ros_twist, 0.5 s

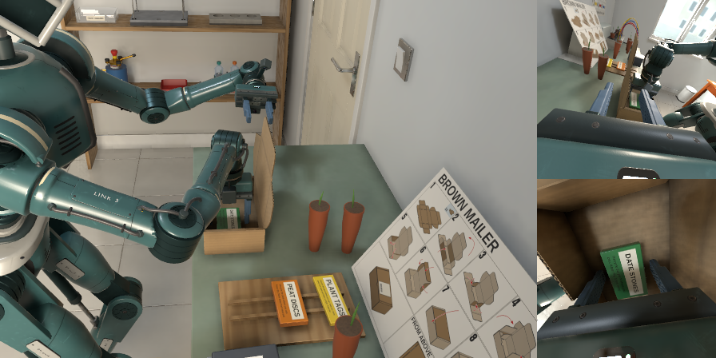R 447 -1 866, 1 0 -100, 100 -2 1, 78. L 540 185 1044, -1 -98 -18, -100 -1 8, 46. Base. Camera 381 -936 1609, 14 82 -55, 99 -14 5

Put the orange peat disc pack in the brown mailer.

right_twist: {linear: {x: 0.000, y: -0.016, z: 0.126}, angular: {x: 0.00, y: 0.00, z: 0.00}}
right_gripper: {position: 0.078}
left_twist: {linear: {x: 0.000, y: 0.000, z: 0.000}, angular: {x: 0.00, y: 0.00, z: 0.00}}
left_gripper: {position: 0.046}
cmd_vel: {linear: {x: 0.000, y: 0.000}, angular: {z: 0.000}}
